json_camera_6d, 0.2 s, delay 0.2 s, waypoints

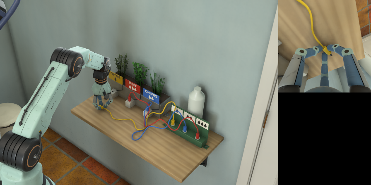R -190 67 1980, -3 81 59, -98 -13 13, 15, tips 0 -15 146, 16 8 147, -12 7 145. Base. Camera 1290, 0 -79 -62
{"arm": {"position": [-0.190, 0.067, 1.980], "rotation": [-0.178, 0.574, -0.799, -0.984, -0.129, 0.126], "gripper": 0.015, "thumb": [0.000, -0.015, 0.146], "index": [0.016, 0.008, 0.147], "middle": [-0.012, 0.007, 0.145]}, "base": [0.000, 0.000, 0.000]}

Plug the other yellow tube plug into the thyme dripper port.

{"arm": {"position": [-0.192, 0.044, 1.958], "rotation": [-0.167, 0.569, -0.805, -0.985, -0.122, 0.118], "gripper": 0.000, "thumb": [0.000, -0.012, 0.144], "index": [0.008, 0.003, 0.143], "middle": [-0.008, 0.005, 0.143]}, "base": [0.000, 0.000, 0.000]}
